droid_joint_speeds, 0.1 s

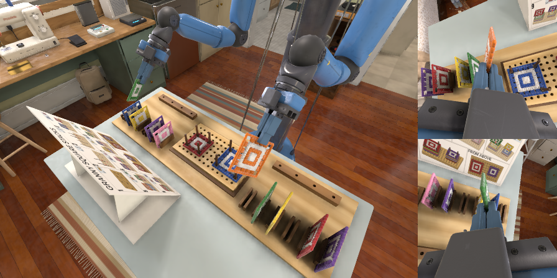R joints 19 1 118 12 -74 -46, 569 -322 216, 72 -4 -69, 32 -86 39, 6. L joints -13 1 125 -12 -80 -19, 561 163 243, 72 3 -69, -33 -87 -38, 6. Torso joints 804. Base. Camera 891 278 634, -48 -43 -77, -64 76 -2

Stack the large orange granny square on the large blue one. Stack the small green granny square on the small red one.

[-0.35, -0.45, 0.18, -0.07, 0.77, -0.43, 1.00, -0.15, -0.38, 0.09, -0.17, 0.73, -0.30, 1.00, 0.000, 0.000, 0.000, 0.00]
